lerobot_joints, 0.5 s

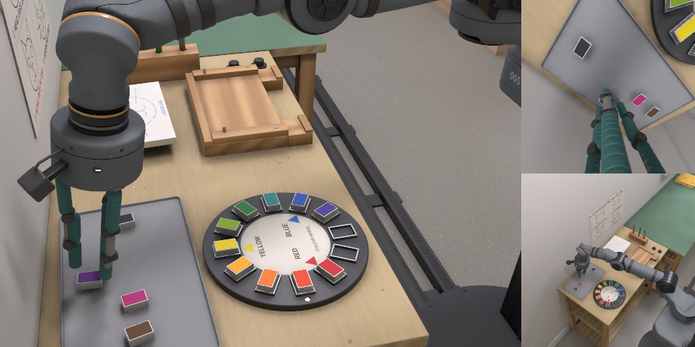R joints 16 -29 77 26 -25 80 83, 772 74 787, 17 0 -98, -98 3 -17, 33. Torso joints 685. Camera 690 660 1321, -18 -79 -59, -98 22 0
{"j1.pos": 15.9, "j2.pos": -28.8, "j3.pos": 76.8, "j4.pos": 25.6, "j5.pos": -25.0, "j6.pos": 80.2, "j7.pos": 82.6, "grip.pos": 26, "t1.pos": 685.5}

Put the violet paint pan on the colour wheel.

{"j1.pos": 9.5, "j2.pos": -20.9, "j3.pos": 78.6, "j4.pos": 22.4, "j5.pos": -25.6, "j6.pos": 80.5, "j7.pos": 82.4, "grip.pos": 26, "t1.pos": 685.5}
